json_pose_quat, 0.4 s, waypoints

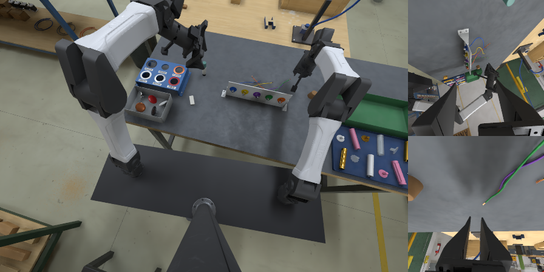R 665 -382 56, 55 -24 -80, 41 91 1, 20. L 501 94 237, 20 -77 -60, 96 4 27, 75. Camera 9 9 680, 36 6 -93, 16 -99 0
{"right": {"position": [0.665, -0.382, 0.056], "rotation": [0.308, 0.202, 0.928, -0.062], "gripper": 0.020}, "left": {"position": [0.501, 0.094, 0.237], "rotation": [0.394, 0.662, 0.603, -0.209], "gripper": 0.075}}

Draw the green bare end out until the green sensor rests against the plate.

{"right": {"position": [0.626, -0.382, 0.117], "rotation": [0.309, 0.168, 0.934, -0.057], "gripper": 0.059}, "left": {"position": [0.501, 0.094, 0.238], "rotation": [0.394, 0.662, 0.602, -0.208]}}
